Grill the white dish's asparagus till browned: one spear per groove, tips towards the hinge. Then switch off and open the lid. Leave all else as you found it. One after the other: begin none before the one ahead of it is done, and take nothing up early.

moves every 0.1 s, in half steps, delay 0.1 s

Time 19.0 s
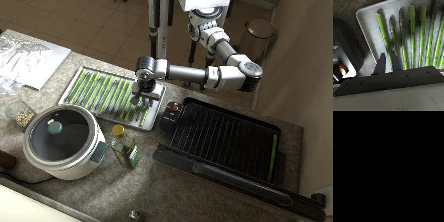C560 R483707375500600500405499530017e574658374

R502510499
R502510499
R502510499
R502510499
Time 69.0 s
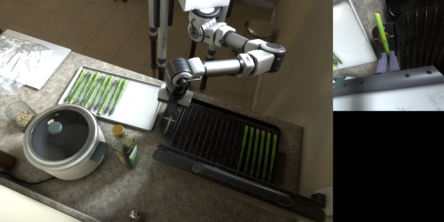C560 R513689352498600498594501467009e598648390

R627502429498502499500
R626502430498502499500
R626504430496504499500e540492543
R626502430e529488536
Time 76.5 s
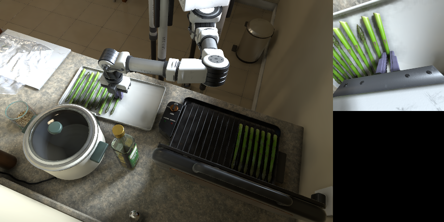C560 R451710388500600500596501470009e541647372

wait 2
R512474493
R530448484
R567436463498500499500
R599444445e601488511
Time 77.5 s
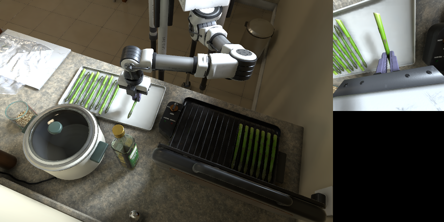C560 R477694373499600499595501469009e571643378

R624474430
R625482428498502499500
R628492427498504499500
R628498427
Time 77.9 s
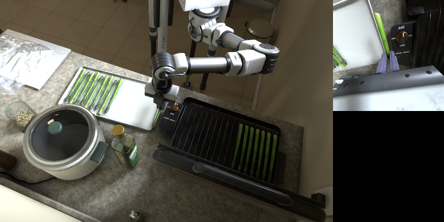C560 R502689358498600498594501467009e591645387

R627502429498502499500
R625502428498502499500e562530539
R625504428498504499500
R626504426498504499500
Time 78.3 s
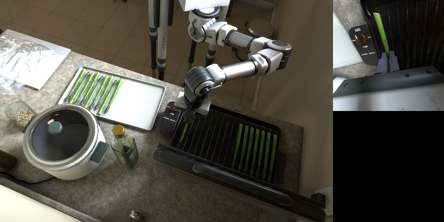C560 R527689344498600497594501465009e604651395

R627504429e537496538
R622502431496502499500e527484535
R605500441e518488524
R580502454
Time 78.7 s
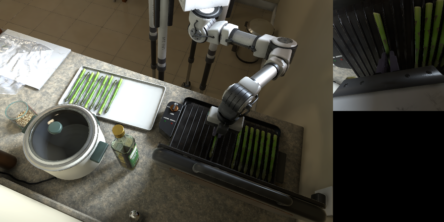C560 R554690328498600495593501463009e610651401

R545502475
R515500490
hold
hold
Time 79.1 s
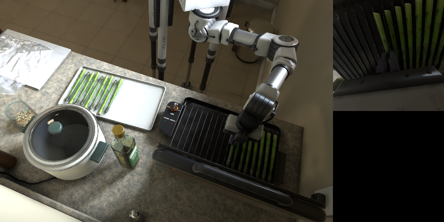C560 R560690325498600495593500463009e610651401

hold
R499504502
R499508502
R501512502500498500500
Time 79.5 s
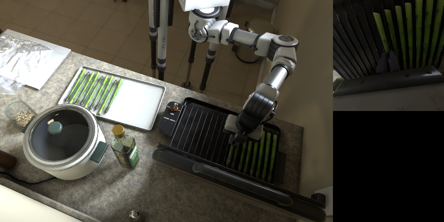C560 R560691325498600495593500463009e611651401

R501512502
R501512502
R500512500
R500512500
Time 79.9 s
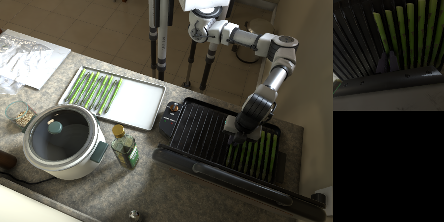C560 R560693325498600495593500464009e611652402

R500512500
R500508500500498500504
R500504500
hold
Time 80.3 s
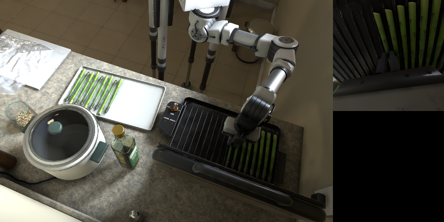C560 R560695325498600495594500465009e611653402

R500500500
hold
hold
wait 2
R488478507
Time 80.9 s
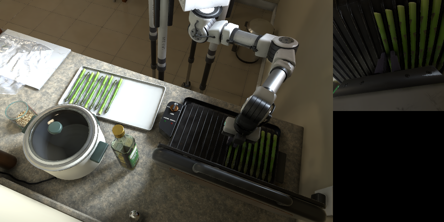C560 R560695325498600495594500465013e611653402

R470458516
R434460535
R401482553502500501500
R382496564
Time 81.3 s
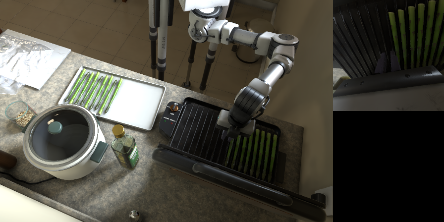C560 R548689331498600495594500465013e609649401

R379500567502498501503
R379500567502498501500
R379500565502498499500
R379500565502498499500
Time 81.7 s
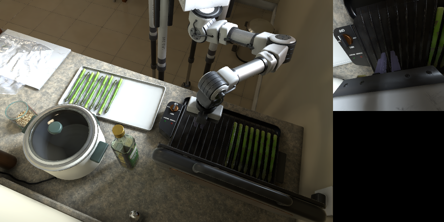C560 R524688345499600496594500466016e601644395

R379500565502498501500
R379502567504498501500
R379504567e423486457
R379510565502498501500e414500452
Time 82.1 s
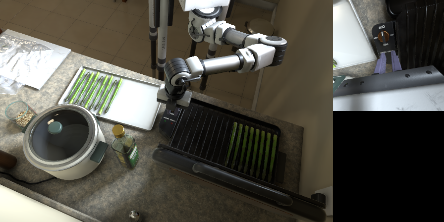C560 R500689358499600498594500467016e587640387

R382518564502496501500e409522447
R384528564e404522451
R384536564502498501500e399512460
R384540564502498501500
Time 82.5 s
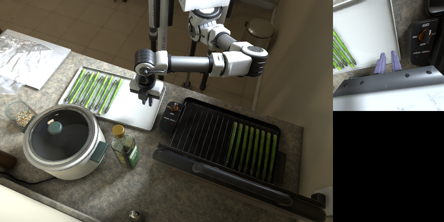C560 R477694371500600499595500469016e568643377

R384540562
R385540560
R390540558
R408534550502498501500
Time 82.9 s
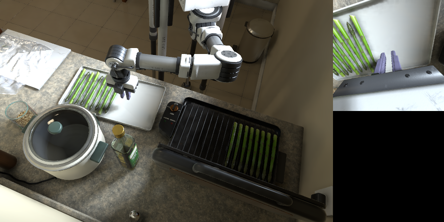C560 R452703385500600500595500470016e545643374

R431526538
R461514520
R486506506499500502500
hold
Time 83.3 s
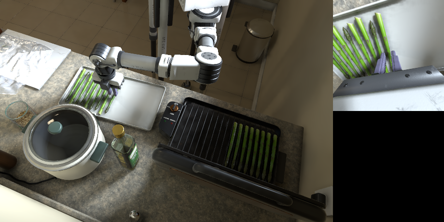C560 R445706389500600500596500471016e535645374

R502498501
hold
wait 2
R500504500500502500500
R501508502
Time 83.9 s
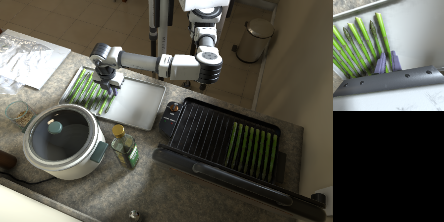C560 R445705389500600500596500470016e535645374

R501512502500502500500
R501512502500502500500
R501514502
R501514502
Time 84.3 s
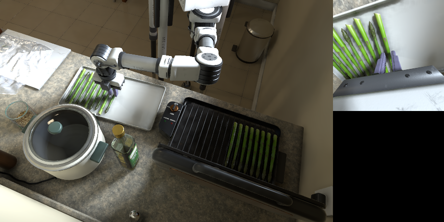C560 R445708390500600500595500469016e535646373

R500514500
R500512500
R500508500
hold
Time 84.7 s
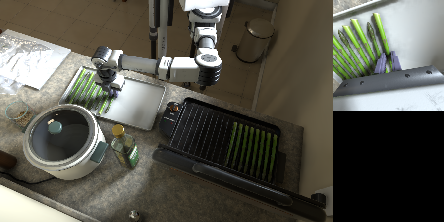C560 R445710390500600500595500469016e535647373

hold
R500500500500500500497
hold
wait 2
R500500500500500500497
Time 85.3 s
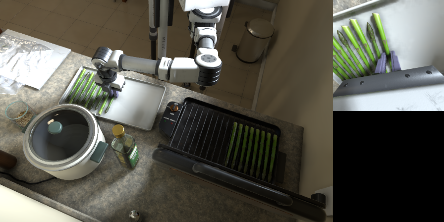C560 R445710390500600500595500469013e535647373

hold
R500500500500500500497
hold
hold
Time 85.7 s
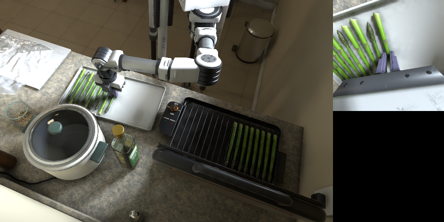C560 R445710390500600500595500469009e535647373

hold
R512474493
R530448484
R567438461
R599448445e605488503
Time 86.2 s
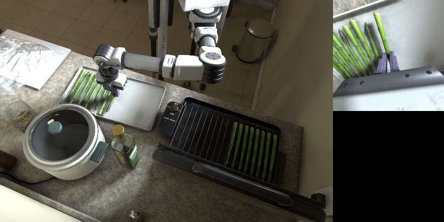C560 R451703387500600500595500469009e542643374

R620456433498502499500
R622458431
R622460431498502499500
R623462429498502499500
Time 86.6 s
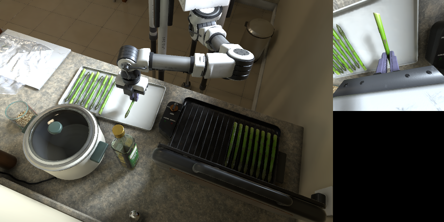C560 R475694373499600499595500468009e566642377

R624470430498504499500
R627478429
R627488429498502499500e593526537
R627494429498502499500
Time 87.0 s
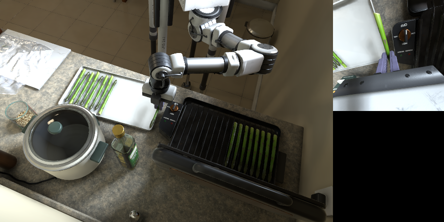C560 R500689358499600498594501466009e587645385

R627500429498502499500
R628502427498502499500
R628504427498502499500
R627504429498502499500
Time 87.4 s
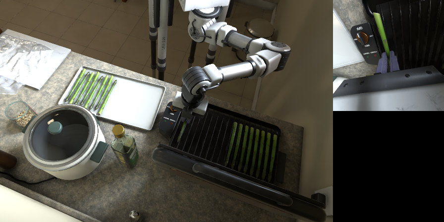C560 R525689344498600497593501464009e602650393

R627502429498502499500
R622502431498502499500
R605502441e523492528
R580502454498500499500e514482523
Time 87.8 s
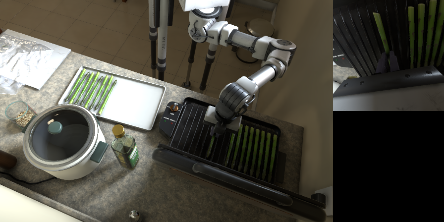C560 R551690329498600496593501463009e609652399

R545500475e506482514
R515500490
R501500498
hold
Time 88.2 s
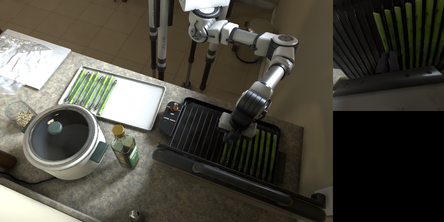C560 R555690326498600496593501463009e609650401

hold
R499502502
R499506502
R501510502
R501512502
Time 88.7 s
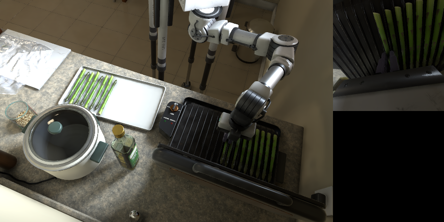C560 R555691327498600495593500463009e610650401

R502512501
R500512500
R500512500
R500512500
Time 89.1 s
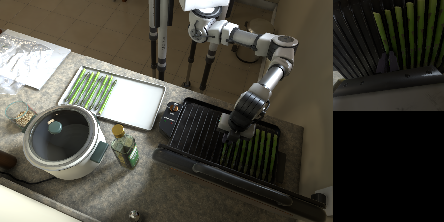C560 R555693327498600495593500463009e610652401

R500510500500498500504
hold
R499502502500500500500
hold
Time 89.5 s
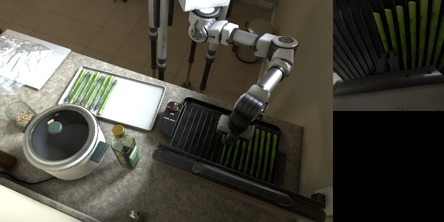C560 R555695327498600495593500464013e611652401

R500500500
hold
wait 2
R486476506
R468458516
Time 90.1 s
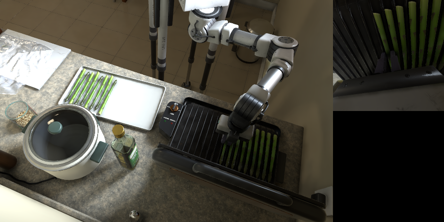C560 R555695327498600495593500464013e610652401

R432460534
R400484550
R381496559502498501500
R376500562502498501503
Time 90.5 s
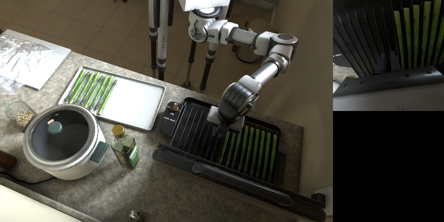C560 R537688336498600495593500464013e605647398

R378500562502496499500
R378500562
R376500562502498501500
R376500562502498501500e429486457
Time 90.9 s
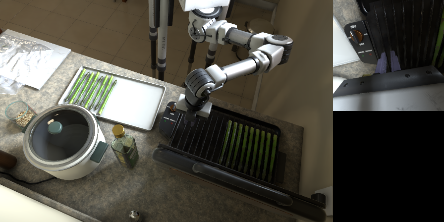C560 R516688347499600496594499466016e594642391

R378504562502498501500
R378508562502498501500
R378516562504498501500e409518449
R380522561504496501500e402526449
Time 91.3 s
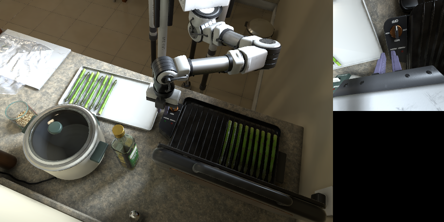C560 R488690362499600498595500467016e577640381

R381532559e398520458
R383536560500498500500
R383538560500498500500
R383538558502496501500
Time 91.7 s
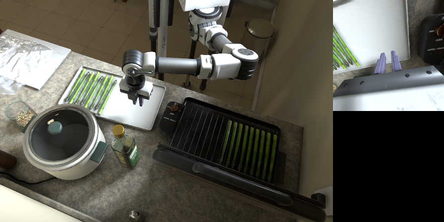C560 R468696372500600499595500469016e556643374

R383536558
R388536557
R404530549
R429522538
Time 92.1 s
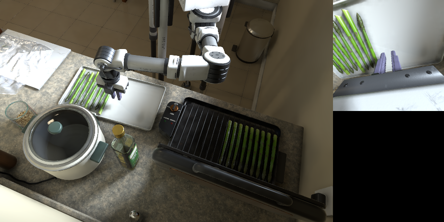C560 R445703384500600500596500470016e533645374

R461512520
R486504506
hold
hold
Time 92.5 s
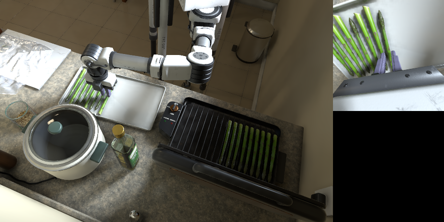C560 R438706388500600500596500471016e528645374

hold
R499502502
R501506504
R502510507
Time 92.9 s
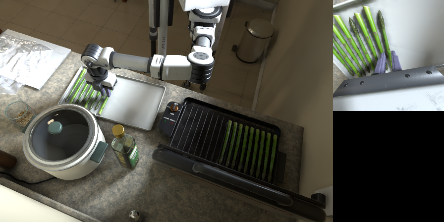C560 R438706388500600500596500470016e528646374

R503510505
R501510504
R499512504
R499512502
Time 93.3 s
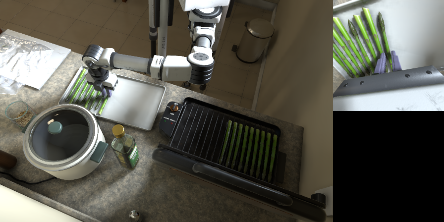C560 R438708389500600500596500470016e528646374

R500512500
R502512501
R502512501
R500500500
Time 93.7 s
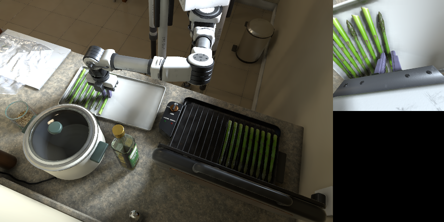C560 R438709389499600500596501470016e528647374

hold
hold
hold
hold
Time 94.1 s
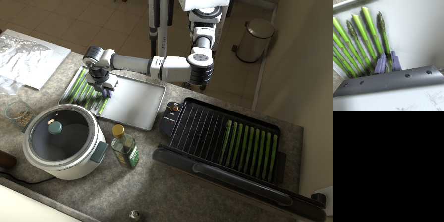C560 R438709389500600500596500470016e528647374

hold
hold
R502500501
R504500499
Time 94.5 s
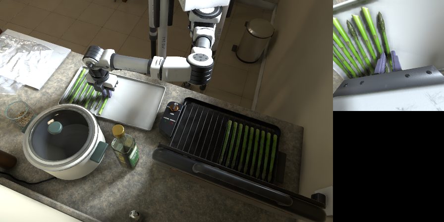C560 R438709389500600500596500470016e528647374

R504502499
R502506499
R500508500
R500508500
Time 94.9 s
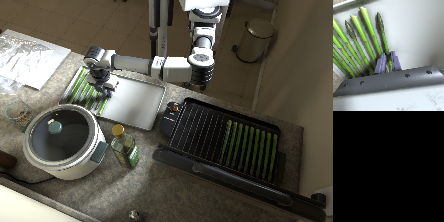C560 R439710389500600500596500470016e529647374

R500508500501500498497
hold
R498498499500500500500
hold
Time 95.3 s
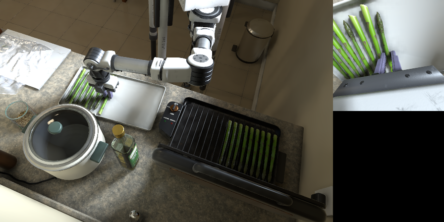C560 R439710389500600500596500470016e528647374

hold
R500502500500500500497
R500502500
R500502500500500500497
